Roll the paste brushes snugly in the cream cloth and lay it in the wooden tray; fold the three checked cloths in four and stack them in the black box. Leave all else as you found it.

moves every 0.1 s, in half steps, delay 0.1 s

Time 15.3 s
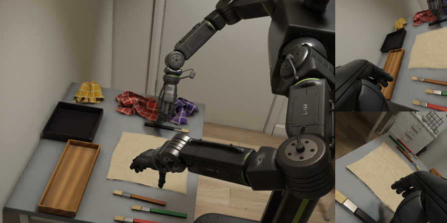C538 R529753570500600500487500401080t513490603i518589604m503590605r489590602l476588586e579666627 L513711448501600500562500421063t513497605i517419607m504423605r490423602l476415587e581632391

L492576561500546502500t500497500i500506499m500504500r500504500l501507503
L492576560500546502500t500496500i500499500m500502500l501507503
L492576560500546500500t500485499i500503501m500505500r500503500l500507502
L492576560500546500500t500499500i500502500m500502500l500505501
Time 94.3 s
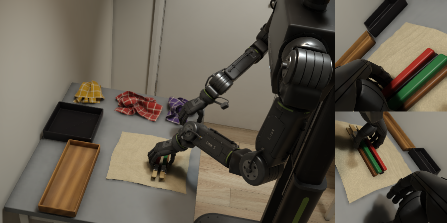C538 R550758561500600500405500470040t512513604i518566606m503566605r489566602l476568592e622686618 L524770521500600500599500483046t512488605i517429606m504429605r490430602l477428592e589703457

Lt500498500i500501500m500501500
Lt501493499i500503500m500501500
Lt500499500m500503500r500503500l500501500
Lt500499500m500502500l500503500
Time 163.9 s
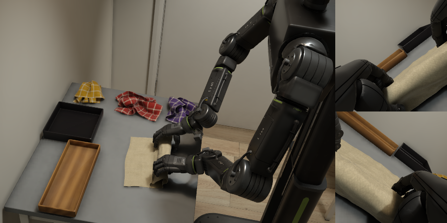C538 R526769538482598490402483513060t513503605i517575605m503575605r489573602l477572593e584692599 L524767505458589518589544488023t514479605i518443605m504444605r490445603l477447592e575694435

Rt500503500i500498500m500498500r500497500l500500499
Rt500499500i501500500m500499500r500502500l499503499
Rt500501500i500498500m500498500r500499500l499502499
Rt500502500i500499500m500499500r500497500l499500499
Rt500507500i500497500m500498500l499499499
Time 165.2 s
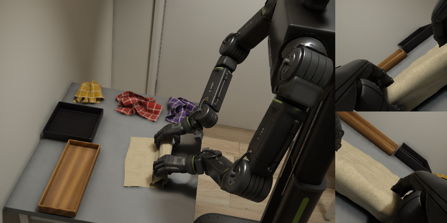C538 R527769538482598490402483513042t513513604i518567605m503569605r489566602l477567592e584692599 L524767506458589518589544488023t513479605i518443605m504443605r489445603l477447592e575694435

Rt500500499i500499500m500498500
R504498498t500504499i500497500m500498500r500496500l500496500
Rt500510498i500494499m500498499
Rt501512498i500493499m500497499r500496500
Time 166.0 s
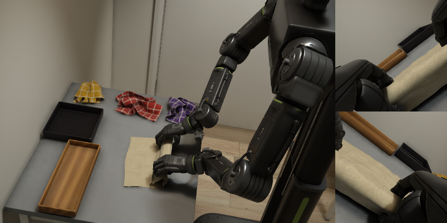C538 R527769538482598490402483513021t514526602i518558605m503562604r489559602l477561592e585692599 L524767505458589518589544488023t513479605i518443605m504443605r489444603l477447592e575693435

Rt500504500i500495500
Rt500504500m500498500r500498500l500498500
Rt500505499i500495499m500498500r500498500l500498500
Rt500506499i500494499m500497500r500497500l500497500
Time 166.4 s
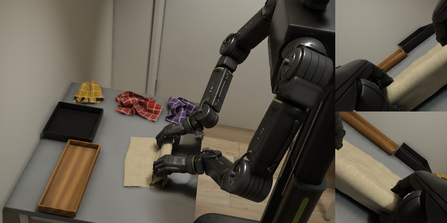C538 R527769538482598490402483513018t513528603i518557605m503559604r489556602l477558592e585692599 L524767506458589518589544488023t513479605i518443605m504443605r489444603l477447592e575694435

hold
Rt500506498
Rt500507498i499494499m500498500r500497499l500498500
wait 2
Ri500493498
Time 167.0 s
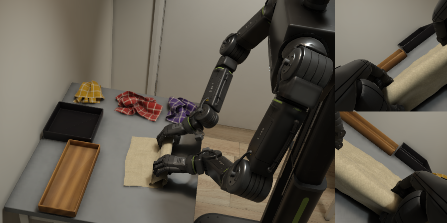C538 R527769538482598490402483513015t513528603i517556605m503555604r489554602l477554592e585692599 L524767506458589518589544488023t513479605i518443605m504443605r489444603l477447592e575694435

hold
Rt500508498
Ri500494499
hold
Rm500499500l500499500
Ri500493499r500497500
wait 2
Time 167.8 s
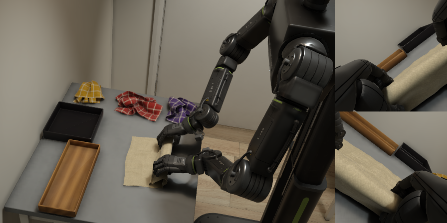C538 R527769538482598490402483513014t513528603i518556605m503555604r489553602l477553592e585692599 L524767506458589518589544488023t513479605i518443605m504443605r489444603l477447592e575694435

Rt501509498i500492498m500499500l500499500
hold
hold
R502498498499500490500t500510497m500499500r501497499 L500498500499500490500
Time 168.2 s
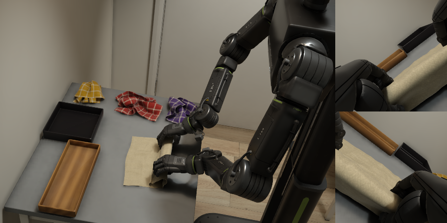C538 R527769538482598490402483513014t513528604i518555605m503554604r489553603l476552592e585692599 L524767505458589518589544488023t513479605i518443605m504443605r489444603l477447592e575694435

R502498498496500480500 L498498500496500480500
R500496498495500471500 L498496498495500471500
R500496498495500469500 L498496498495500467500
R500498498495500467500 L498496498495500465500
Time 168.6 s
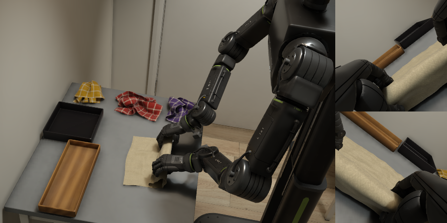C538 R528769537492599489401493514013t513529604i518554605m503554604r490552602l476552592e583691599 L524767505468593516593534488023t513479605i518443605m504443605r490445603l477447592e574692434

R502498498495500467500e465480505 L498496500495500465500r500504499e467480493
R502498498495500467500 L498496500495500465500
R502498498495498467500 L498498500495500465500
R500498500495498467500r500497500 L500498500495500465500
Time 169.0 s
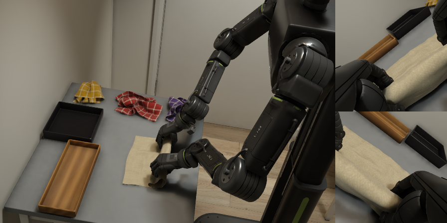C538 R528769537507599487401509514012t513529604i518554605m503553604r490552602l476552592e578689600 L524766505483598514597518487023t513479605i518443605m504443605r489445603l477447592e569690432

R500498500495500467500 L500498500495500465500
R500498500497500468500 L498496500495500465500
R502498498497500468500l500499500 L498496500495500465500
R502498498495500467500 L498498500495500465500
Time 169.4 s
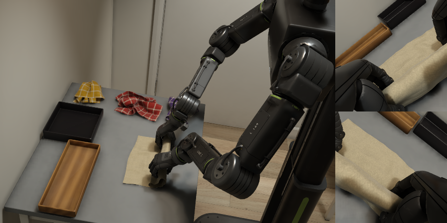C538 R529769537527595484405529513012t513529604i518554605m503553604r489552603l476552592e574686600 L524766505504599511599497487023t513479605i518443605m504443605r489445603l477447592e564687432

R500498498495500467500 L498498500495500465500
R500498498495500467500 L498498500495500465500e459478512
R500498498495500467500 L498498500495500465500
R500498500495500467500m500499500 L498500500495500465500
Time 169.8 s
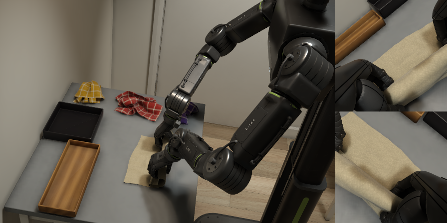C538 R529769537543588482412545512012t513529604i518554605m503553604r489552603l476551592e570684598 L524766505523597509597478487023t513479605i518443605m504443605r489445603l477447592e559684433

R502498500495500467500 L498500500495500465500
R502498500495500469500 L498500500495500465500
R502498498497500470500 L498498498495500465500
R502498498497500470500 L500498500495500465500
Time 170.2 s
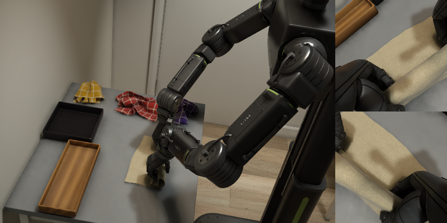C538 R530768536558579480421561510012t513529604i518554605m503553604r489552603l476551592e566683594 L524766504541591507591460488023t513479605i518443605m504443605r489445603l477447592e553682436

R500498498495500467500 L498498500495498465500
R502498500495500467500 L500500500495498465500
R502498498495500467500 L498500500495500465500
R502498498495500467500 L500500500495500465500
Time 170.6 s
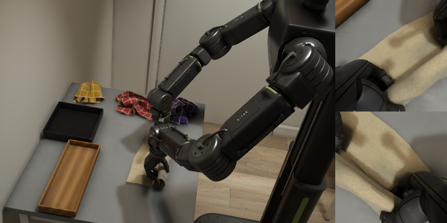C538 R530768536571567478433574509012t513529604i518554605m503553604r489552603l476551592e564683589 L524766504557582505582444490023t513479605i518443605m504443605r489445603l477447592e550680440

R502500498497500470500 L500500500495500465500
R500498498497500470500 L498500500495500465500
R502498498497500470500 L500500500495500467500
R504498498496500478500 L500500500496500476500
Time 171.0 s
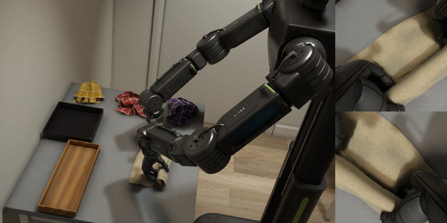C538 R530768536580555477445583508011t513529603i518554605m503552604r489552603l476551592e561683580 L524766504570572503571431491023t513479605i518443605m504443605r489445603l477447592e547680446

Ri499493499
hold
Rr500497499
Rt501510497
